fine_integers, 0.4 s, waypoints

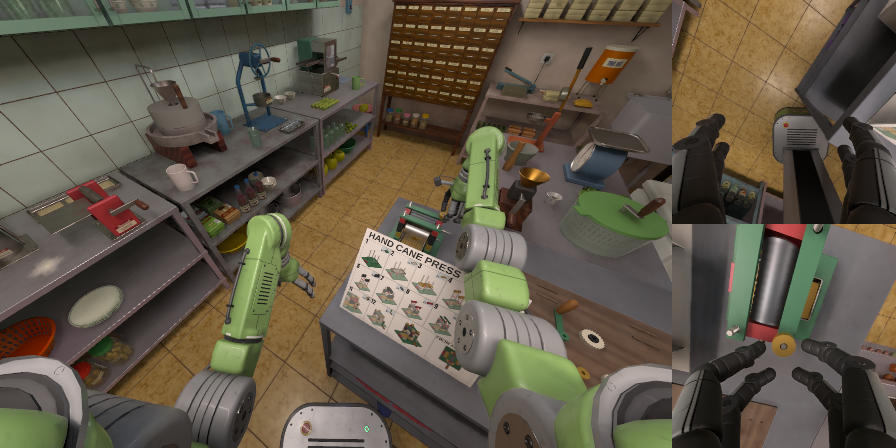R 667 -380 174, 1 0 -100, 97 -26 1, 38, tips 17 -27 146, 18 27 146, -18 17 146, -18 -18 146. L 435 148 88, 0 0 -100, 0 -100 0, 126, tips 18 74 147, 18 -74 147, -18 -74 147, -18 74 147. Base. Camera 115 0 702, 69 1 -72, 1 -100 0
66689,-38030,17363,24863,19111,64,3831,1701,-2727,14587,1842,2704,14607,-1842,1654,14578,-1842,-1786,14607,43466,14806,8798,-31411,-4,31,12610,1842,7400,14658,1842,-7406,14655,-1842,-7406,14654,-1842,7407,14654,0,0,0

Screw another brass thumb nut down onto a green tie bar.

66749,-38008,17641,24865,19117,63,3975,1834,-2805,14621,1842,2747,14666,-1842,2692,14627,-1842,-2663,14656,43463,14800,8805,-31411,-4,16,12610,1843,7401,14657,1842,-7409,14653,-1842,-7409,14653,-1842,7408,14653,0,-5,5
